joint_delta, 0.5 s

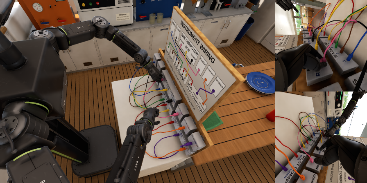R joints 97 65 -119 122 48 -18 -20, 504 -165 1053, 69 -1 -72, 0 100 -1, 16, tips 13 19 105, 13 60 106, 5 36 62, -9 34 55, -18 33 50. L joints 79 40 -106 83 96 -14 -71, 630 122 979, 67 0 -75, 1 100 1, 0, tips 16 -31 104, 14 -51 105, 6 -38 53, -8 -34 48, -18 -34 43. Torso joints 833. Base. Camera 353 -406 1661, 13 56 -82, 97 -24 -1

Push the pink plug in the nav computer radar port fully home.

R504501499503504498498499t501500500i500500500m500500500r500500500l501500499 L526501463513483523537499t501468481i506532480m500500500r499499499l500499499 T498 B500500500
